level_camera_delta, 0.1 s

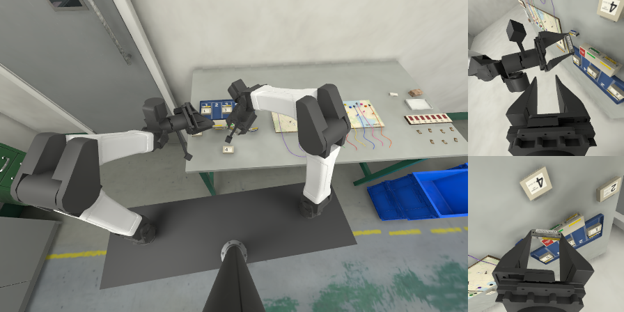R 2 604 437, -14 94 31, -83 -29 48, 54. L -93 501 385, 83 23 50, -40 88 26, 36. Camera 706, 0 89 45, 100 0 0

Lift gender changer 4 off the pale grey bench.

R526485494495532509490 L547523506499495499500
